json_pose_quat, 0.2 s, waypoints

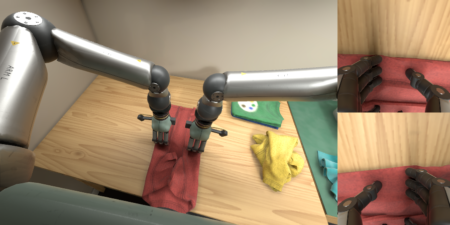R 435 -50 22, 0 5 -100, -100 4 0, 43, tips 0 -31 145, 23 30 147, 0 30 147, -23 30 146. L 444 91 23, 0 -4 -100, 100 -4 0, 44, tips 0 31 145, 23 -30 147, 0 -30 147, -23 -29 147. Base. Head 10 52. Camera 129 13 599, 60 11 -79, 17 -99 0
{"right": {"position": [0.435, -0.050, 0.022], "rotation": [0.015, -0.693, 0.720, 0.017], "gripper": 0.043, "thumb": [0.000, -0.031, 0.145], "index": [0.023, 0.030, 0.147], "middle": [0.000, 0.030, 0.147], "ring": [-0.023, 0.030, 0.146]}, "left": {"position": [0.444, 0.091, 0.023], "rotation": [0.012, 0.720, 0.694, -0.015], "gripper": 0.044, "thumb": [0.000, 0.031, 0.145], "index": [0.023, -0.030, 0.147], "middle": [0.000, -0.030, 0.147], "ring": [-0.023, -0.029, 0.147]}, "base": [0.000, 0.000, 0.000], "head": [0.173, 0.906]}

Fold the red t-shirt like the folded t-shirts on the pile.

{"right": {"position": [0.438, -0.050, 0.043], "rotation": [0.016, -0.693, 0.720, 0.017], "gripper": 0.045, "thumb": [0.000, -0.032, 0.145], "index": [0.023, 0.032, 0.147], "middle": [0.000, 0.031, 0.148]}, "left": {"position": [0.447, 0.090, 0.045], "rotation": [0.018, 0.720, 0.694, -0.014], "gripper": 0.045, "thumb": [0.000, 0.031, 0.146], "index": [0.023, -0.031, 0.146], "middle": [0.000, -0.031, 0.146], "ring": [-0.023, -0.030, 0.147]}}
